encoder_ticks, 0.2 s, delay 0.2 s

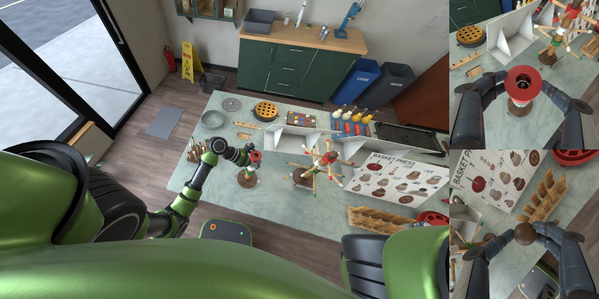R joints 88 25 80 68 -107 70, 269 -757 324, 51 -19 -84, -75 -57 -33, 28, tips 0 -23 144, 12 22 146, -12 22 146. L joints -19 -3 117 58 -92 54, 466 -70 345, 51 -58 -64, -76 -65 -1, 50, tips 0 33 145, 12 -34 147, -12 -35 146. Torso joints 840. Base. Camera 98 10 1009, 49 10 -86, 20 -98 0
3047,2330,2960,2817,832,2847,28,0,-23,144,12,22,146,-12,22,146,1829,2011,3381,2706,1005,2667,50,0,33,145,12,-34,147,-12,-35,146,840,0,0,2048

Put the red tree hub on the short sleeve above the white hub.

3047,2330,2960,2817,832,2847,13,0,4,133,12,0,137,-12,-1,136,1829,2004,3363,2705,1018,2646,35,0,5,135,12,-8,140,-12,-9,140,840,0,0,2048
